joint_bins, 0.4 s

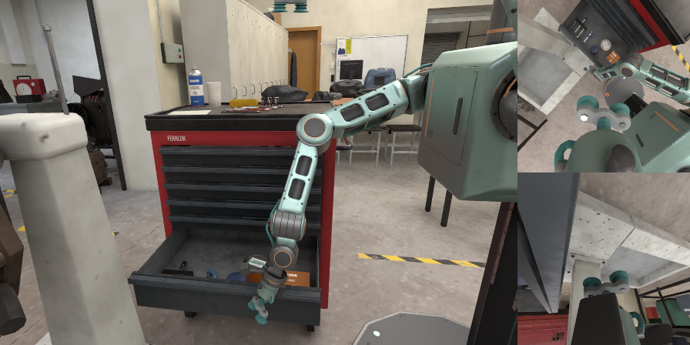R joints 75 -12 33 64 24 16 140, 538 39 108, 38 17 -91, -59 81 -9, 40. L joints 160 -9 51 67 74 -81 96, 452 -14 846, 5 -10 -99, -87 -49 1, 40. Torso joints 545. Camera 401 677 728, 17 -93 -32, -98 -17 -3

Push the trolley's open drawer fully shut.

134 144 123 147 119 135 123 255 128 128 128 128 128 128 128 255 128
